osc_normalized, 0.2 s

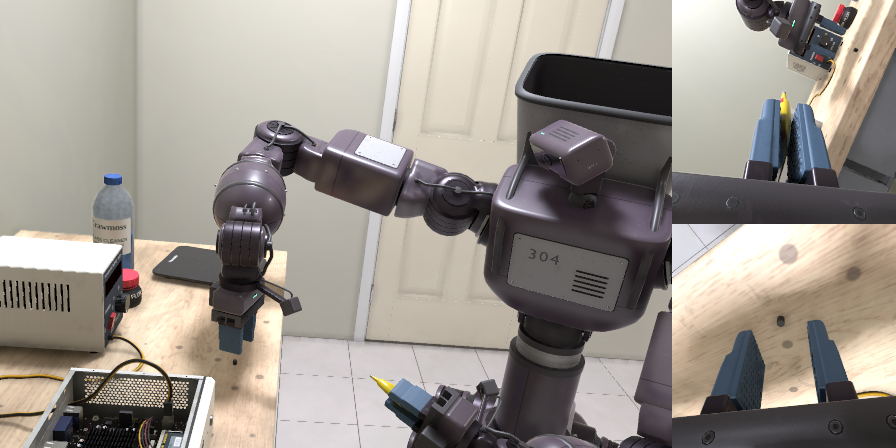R 584 -469 953, 0 0 -100, 99 14 0, 36. L 627 -164 982, -13 -96 25, -17 -23 -96, 10. Camera 1403 36 1516, -87 -37 -34, -42 90 10

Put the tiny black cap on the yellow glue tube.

[-0.005, -0.004, -0.044, 0.000, 0.000, 0.000, 0.48, 0.000, 0.000, 0.000, 0.000, 0.000, 0.000, 0.79]
